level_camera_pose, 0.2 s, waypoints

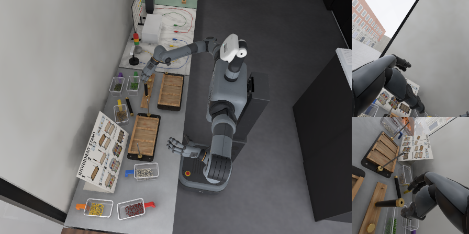R -146 1232 1128, -29 94 18, -51 0 -86, 52, tips 17 12 123, 27 81 124, 6 81 124, -13 40 66. L 69 1102 579, -60 12 79, 74 44 50, 96, tips 17 13 122, 29 -106 123, 6 -107 125, -18 -107 121. Base. Camera 1462, 4 84 55, 100 -5 0
R463808532471594518449500414052t500500500i500500500m500500500r500500500 L517775395440512579574544550096t500500500i500500500m500500500r500500500 B500500500

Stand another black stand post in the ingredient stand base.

R463810532471594518448500414052i500501500
